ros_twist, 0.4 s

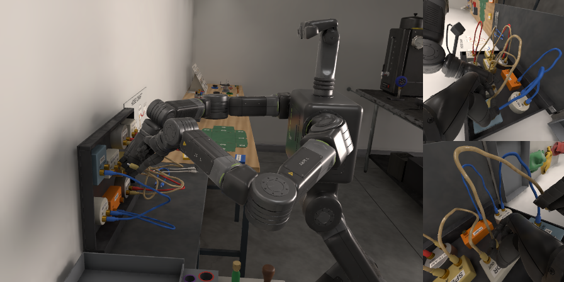R 609 78 1045, 62 -42 -67, 0 85 -53, 0, tips 18 37 106, 19 55 108, 6 45 62, -10 43 55, -22 42 51. L 549 203 1095, 71 8 -70, -6 100 5, 0, tips 18 -37 106, 19 -56 108, 6 -45 63, -10 -43 56, -22 -42 51. Base. Camera 310 1227 1513, 3 -96 -29, -100 -4 4

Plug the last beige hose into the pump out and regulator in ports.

right_twist: {linear: {x: 0.003, y: 0.001, z: -0.001}, angular: {x: -0.01, y: -0.06, z: 0.04}}
right_gripper: {position: 0.000}
right_thumb: {thumb_x: 0.001, thumb_y: 0.012, thumb_z: -0.007}
right_index: {index_x: 0.002, index_y: -0.012, index_z: -0.009}
right_middle: {middle_x: 0.000, middle_y: 0.000, middle_z: 0.000}
right_ring: {ring_x: 0.000, ring_y: 0.000, ring_z: 0.000}
right_little: {little_x: 0.000, little_y: 0.000, little_z: 0.000}
left_twist: {linear: {x: 0.000, y: 0.000, z: 0.000}, angular: {x: 0.00, y: 0.00, z: 0.00}}
left_gripper: {position: 0.000}
left_thumb: {thumb_x: 0.000, thumb_y: 0.000, thumb_z: 0.000}
left_index: {index_x: 0.000, index_y: 0.000, index_z: 0.000}
left_middle: {middle_x: 0.000, middle_y: 0.000, middle_z: 0.000}
left_ring: {ring_x: 0.000, ring_y: 0.000, ring_z: 0.000}
left_little: {little_x: 0.000, little_y: 0.000, little_z: 0.000}
cmd_vel: {linear: {x: 0.000, y: 0.000}, angular: {z: 0.000}}
